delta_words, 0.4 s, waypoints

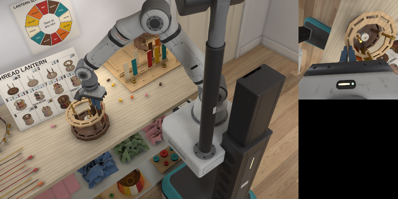R -319 918 854, 0 100 0, -94 0 35, 4. Base. Camera 1092, -6 72 69, 100 9 0

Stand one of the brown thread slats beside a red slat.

R down 35 tipaway 0 close 4 B500500500
